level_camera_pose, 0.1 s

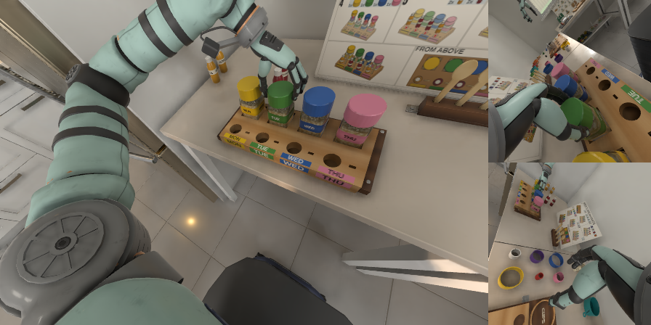R 600 59 -68, 0 100 0, -28 0 96, 64, tips 12 1 105, 18 78 105, 4 78 105. L 32 241 321, 0 100 -1, -92 1 39, 51, tips 16 -8 105, 17 -71 106, 3 -71 106. Base. Head 33 40. Camera 1150, -17 84 52, 98 20 0
R650515233500600500472500596064t500500500i500500500m500500500 L508560330500600499408501539051t500500500i500500500m500500500 B500500500 E500500

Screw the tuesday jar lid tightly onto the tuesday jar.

L508560330500600499408500540051t500501500i500499500m499499500
